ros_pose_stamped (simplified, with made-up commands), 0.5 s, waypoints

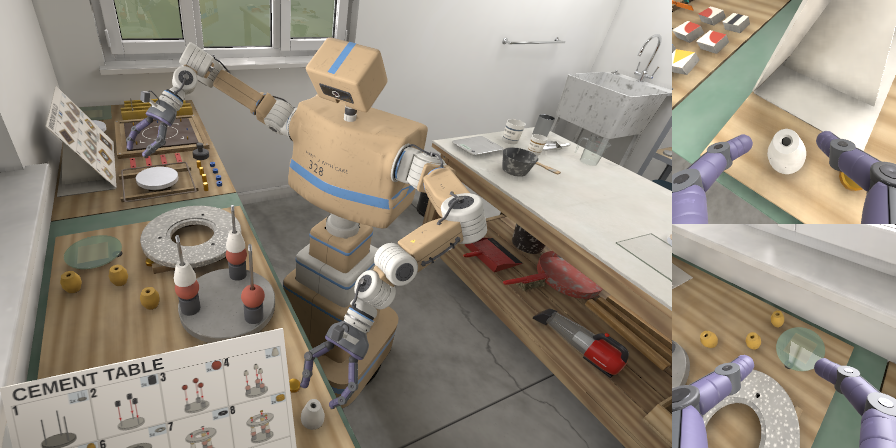R 512 -381 1103, 77 2 -64, 2 -100 0, 52, tips 0 -34 146, 0 34 146. L 663 381 875, 76 0 -65, 0 -100 0, 55, tips 0 36 146, 0 -35 147. Base. Camera 1060 621 1634, -69 -43 -59, -57 81 8
right_pose: {position: {x: 0.5122, y: -0.3811, z: 1.1035}, orientation: {x: -0.906, y: -0.008, z: -0.424, w: 0.006}}
right_gripper: {position: 0.0523}
right_thumb: {thumb_x: 0.0000, thumb_y: -0.0345, thumb_z: 0.1461}
right_index: {index_x: 0.0000, index_y: 0.0344, index_z: 0.1465}
left_pose: {position: {x: 0.6633, y: 0.3808, z: 0.8751}, orientation: {x: -0.907, y: -0.002, z: -0.421, w: 0.000}}
left_gripper: {position: 0.0553}
left_thumb: {thumb_x: 0.0000, thumb_y: 0.0365, thumb_z: 0.1462}
left_index: {index_x: 0.0000, index_y: -0.0354, index_z: 0.1465}
base: {forward: 0.0000, left: 0.0000, turn_left: 0.000}

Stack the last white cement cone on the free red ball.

right_pose: {position: {x: 0.5123, y: -0.3810, z: 1.1035}, orientation: {x: -0.906, y: -0.008, z: -0.424, w: 0.006}}
right_gripper: {position: 0.0520}
right_thumb: {thumb_x: 0.0000, thumb_y: -0.0344, thumb_z: 0.1461}
right_index: {index_x: 0.0000, index_y: 0.0342, index_z: 0.1465}
left_pose: {position: {x: 0.6766, y: 0.3790, z: 0.8293}, orientation: {x: -0.907, y: -0.002, z: -0.422, w: 0.000}}
left_gripper: {position: 0.0555}
left_thumb: {thumb_x: 0.0000, thumb_y: 0.0367, thumb_z: 0.1462}
left_index: {index_x: 0.0000, index_y: -0.0358, index_z: 0.1466}
